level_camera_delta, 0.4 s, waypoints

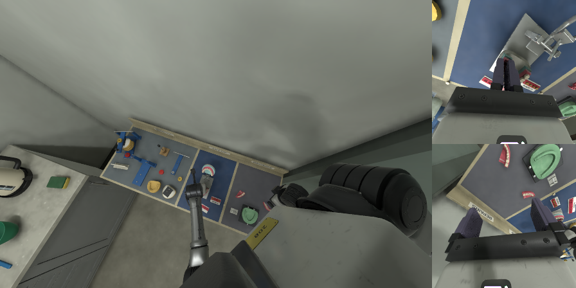R 289 739 7, 0 100 0, -76 0 -65, 94. L -105 904 60, -1 99 17, 100 0 5, 6. Base. Camera 961, 0 94 35, 100 0 0

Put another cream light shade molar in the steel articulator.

R500500500 L500501500501500500511 B500500500
